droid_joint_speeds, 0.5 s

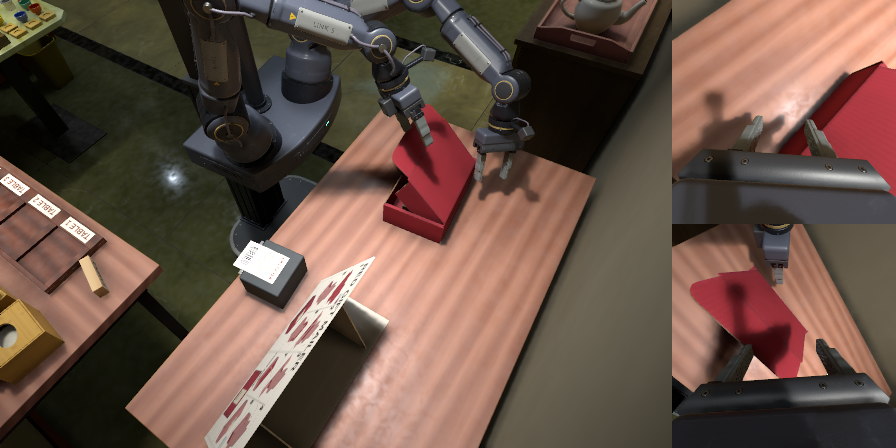R joints -47 25 -20 101 -31 43 -10, 500 -51 260, 46 1 -89, 74 -57 37, 91. L joints 1 66 19 52 -19 57 -35, 675 62 88, 14 -37 -92, -75 -64 14, 60. Torso joints 498. Base. Camera 739 -732 955, -33 45 -83, 86 50 -7

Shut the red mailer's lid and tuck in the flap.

[-0.05, -0.02, -0.04, 0.08, -0.08, -0.07, 0.10, 0.17, -0.16, 0.15, -0.03, -0.10, -0.01, -0.05, 0.12, 0.45, 0.000, 0.000, 0.000, 0.000]
